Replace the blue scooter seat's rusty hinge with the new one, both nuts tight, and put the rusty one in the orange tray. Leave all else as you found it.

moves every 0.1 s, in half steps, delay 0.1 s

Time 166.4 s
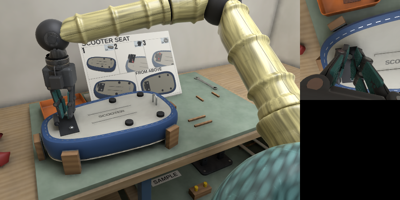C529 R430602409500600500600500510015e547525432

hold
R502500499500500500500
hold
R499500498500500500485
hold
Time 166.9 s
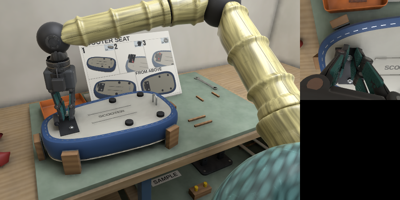C529 R430603409500600500599500514015e548526433

hold
hold
R500498500499520498500
R500498500499562498500e498482488
R500498500500594500500
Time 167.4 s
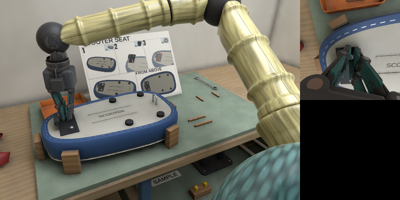C529 R430603409500600499600500493008e547524431

R500498500500604500500e498462475
R500500500499608498500
R500500500499608498500e494458468
R500500500499608498500
R500500500499608498500e491456461
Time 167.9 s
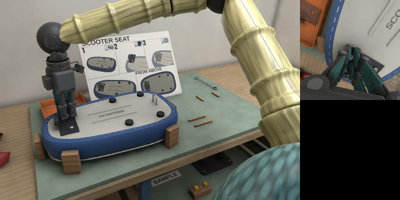C529 R430603409500600499546500411008e546512423

R500500500499610498500
R498500501499612498500e487452456
R498500501499612498500
R498500501499614498500e482452445
R498500501499614498500
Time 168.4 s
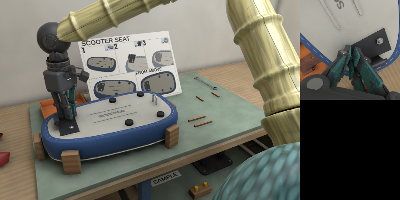C529 R430603409500600500444500417008e543499410

R498500501499614498500e477452436
R498500501499614498500
R498502501500614500500e471454425
R498502501501614497500
R498502501501614497500e462462418
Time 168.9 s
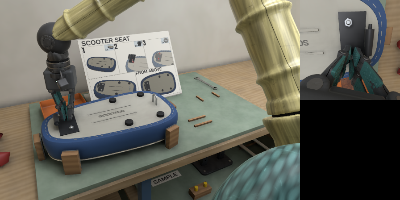C529 R430603410500600499401500512008e535486391

R498502501501614497500
R498502501500614500500
R498502501499614498500e454476412
R499502503501612497500
R499504503501612497500e448488408
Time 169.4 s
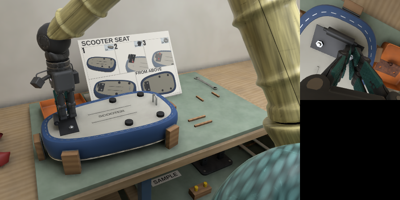C529 R430603410500600499464501593008e523479368

R500504500501614497500
R500504500501610497500e447500412
R500504500501570497500
R500504500501524497500
hold
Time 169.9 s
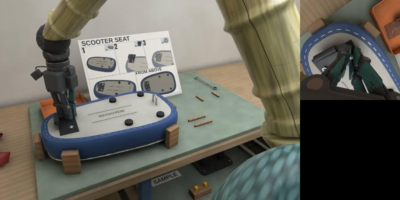C529 R430602410500600500538500593008e513478352

hold
R500496500500478500510
R500488500500452500507
R504488501500420500500
R504496501500396500500e551502582
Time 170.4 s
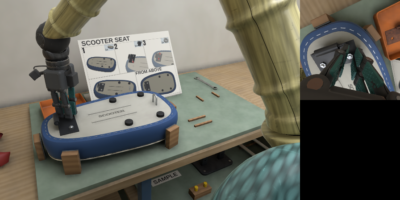C529 R430601410500600500504500600015e518478358

R502500499500384500500
R502500499500382500500e551516595
R501498497501384502500
R499500498501384502500e546528594
R499500498500382500500
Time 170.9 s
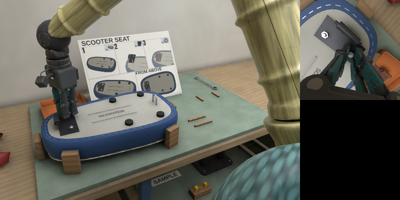C529 R431601410500600500412500548015e532482383

R500500500500382500500e537540587
R501500497500384500500e535544585
R501500497500384500500
R500500500500384500500e527550573
R499500498501384502500
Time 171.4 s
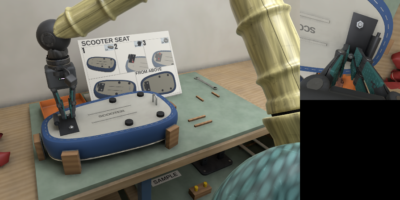C529 R431601410501600500419500442015e541494405

R500500500501386502500e522552564
R499500498500388500500
R499500498500388500500e511552553
R499500498502388499500
R502500499502390499500e508548544
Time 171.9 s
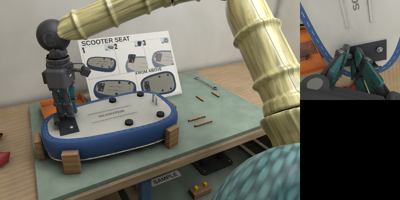C529 R431601409500600500514500401015e546508419

R499500498500392500500
R499502498500394500500e506546536
R501500497500394500500
R501500497500394500500e504542530
R500500500500394500500
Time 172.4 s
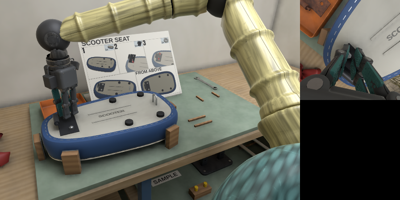C529 R431601409500600500592500460015e548520429

R500502500500394500500e500540525
R497500497500394500500
R494500496500396500500e496536520
R497506497500418500500
R500514500500444500500
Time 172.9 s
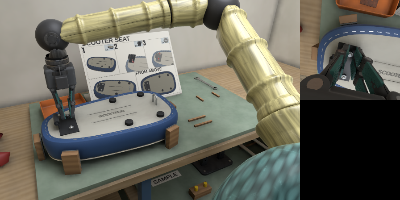C529 R430602409501600500586500551015e547530435

R500510500501470502500
R499504498
hold
hold
R500500500500500500485
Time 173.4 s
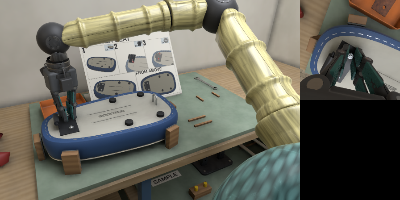C529 R430603409500600500579500562015e548531435

hold
hold
hold
R501498497500508500500
R501498497499546498500e498490494
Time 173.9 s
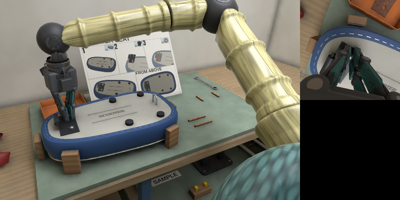C529 R430603409500600500580500560008e548531435

R501498497499584498500
R501498497499602498500e500468481
R501498497500606500500
R499498498500606500500e499462477
R500498500499606498500
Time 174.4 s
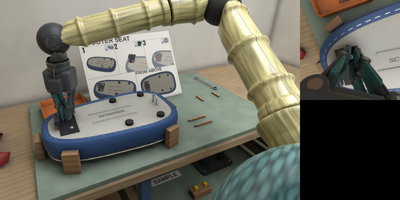C529 R430603409500600500596500473008e547523431

R500500500499608498500e497460472
R500500500500608500500
R500500500500610500500e496456468
R500500500499610498500
R500500500499610498500e491454461
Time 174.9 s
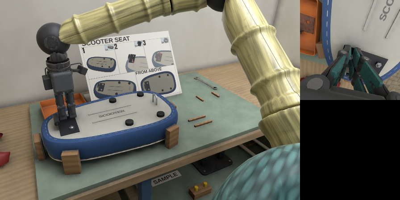C529 R430603409500600500526500403008e546511422

R499500498499610498500
R500500500499610498500e488452451
R500500500499612498500
R500500500499614498500e482450441
R500500500501616497500e479450437
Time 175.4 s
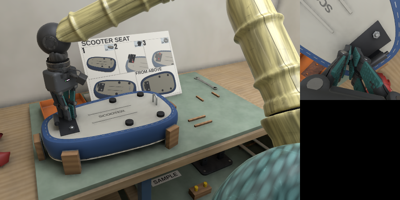C529 R430603409500600499428499431008e542498408

R500500500501616497500
R500500500499616498500e470452423
R500502500499616498500e468456422
R500502500501616497500e464458417
R500502500501616497500
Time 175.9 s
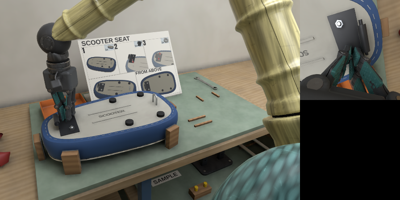C529 R430603409500600499406500535008e534485388

R500502500501614497500e457468409
R500502500501614497500
R500502500499616498500e452480406
R500502500501616497500
R501504502501614497500e446492406
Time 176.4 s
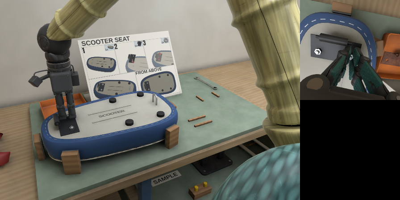C529 R430603409500600499489501599008e521478364

R501504502501604497500
R499502503501562497500
R499502503501520497500
hold
R500502500
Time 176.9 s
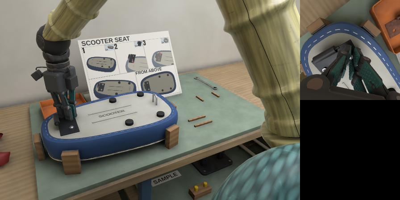C529 R430603410500600500538500592008e513478352

hold
R500500500500492500510
R500492500500482500507e503498495
R502488499500458500500e509496503
R501492497500420500500e531496542
R504498501501396502500e549498576
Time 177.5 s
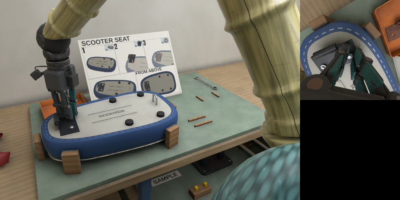C529 R430601409500600500515500599015e517478356

R503500503501388502500e553504590
R501498497500386500500
R499498496500386500500e547518590
R500500500500388500500e546524592
R501500502501388502500
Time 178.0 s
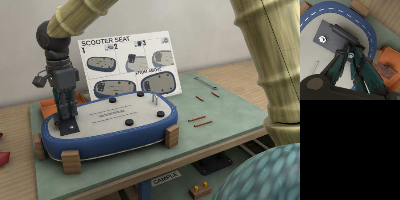C529 R431601409500600500420500560015e530481379

R500500500501388502500e539534586
R499500498500388500500
R500500500500388500500e531544580
R499500498500388500500
R499500498500388500500e526548571
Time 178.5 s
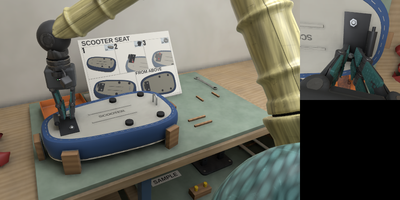C529 R431601410500600500409500458015e540492401

R499500498500388500500
R500500500501388502500e519552563
R497500497501388502500
R497504497500404500500e507546546
R497510497500438500500
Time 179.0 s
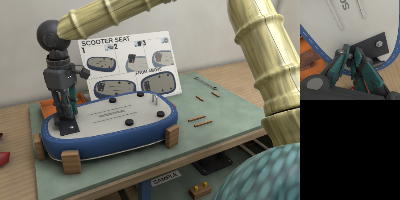C529 R430601409500600500492500400015e545505417

R497512499500468500500
R499508498
hold
hold
hold
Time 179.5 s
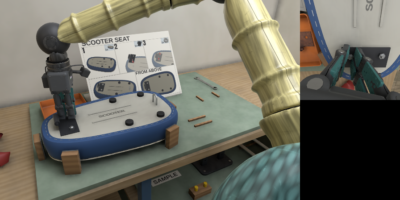C529 R430603409500600500514500401015e545507419

R501500497500500500485
hold
hold
hold
R499500498500520500500
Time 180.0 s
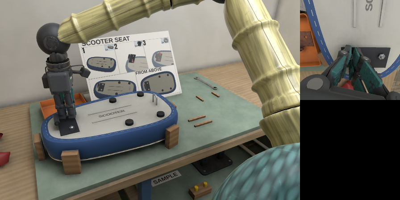C529 R430603409500600500514500401006e545507419

R499500498500560500500e494476477
R499500498499590498500
R501500497499598498500e487456454
R501500497500600500500
R501500497499600498500e482456445
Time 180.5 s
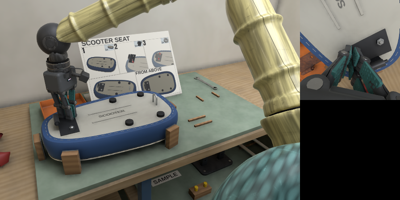C529 R430603409500600500449500414006e542498408

R499500498499600498500
R499500498499600498500e477458436
R499500498499600498500
R500500500499600498500e470462430
R500500500499600498500e470466430
